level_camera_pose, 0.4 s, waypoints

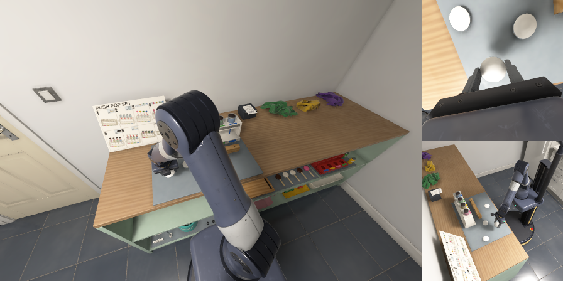R -217 652 412, -9 96 25, 95 1 30, 55. Base. Head -17 46. Camera 743, 0 72 70, 100 0 0
R446663353491596525595501530055 B500500500 E500500

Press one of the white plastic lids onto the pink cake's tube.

R458642380492596525595500530045
